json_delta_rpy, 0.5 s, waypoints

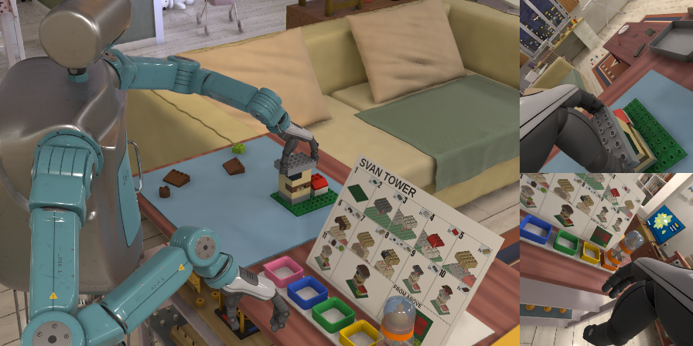R 384 -321 948, 0 0 -100, 100 0 0, 57, tips 15 10 124, 21 83 125, 4 83 125. L 550 312 928, 0 -1 -100, -86 -51 0, 91, tips 14 5 124, 21 -100 125, 4 -101 125. Base. Camera 308 -1316 1852, 7 86 -50, 100 -8 1

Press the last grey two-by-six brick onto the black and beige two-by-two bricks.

{"right": {"position": {"x": 0.7, "y": 0.0, "z": -0.5}, "rotation": {"roll": 0.2, "pitch": 0.1, "yaw": 0.0}, "thumb": {"thumb_x": 0.2, "thumb_y": -0.5, "thumb_z": 0.0}, "index": {"index_x": 0.0, "index_y": 0.1, "index_z": 0.0}, "middle": {"middle_x": 0.0, "middle_y": 0.2, "middle_z": 0.0}}, "left": {"position": {"x": -0.9, "y": 0.0, "z": -1.4}, "rotation": {"roll": 0.0, "pitch": 0.3, "yaw": 0.4}, "grip": 1.00, "thumb": {"thumb_x": 0.1, "thumb_y": 3.9, "thumb_z": -0.5}, "index": {"index_x": 0.1, "index_y": -2.7, "index_z": -0.4}, "middle": {"middle_x": -0.1, "middle_y": -3.6, "middle_z": -0.2}}, "base": {"forward": -0.1, "left": 0.2, "turn_left": 0.0}}
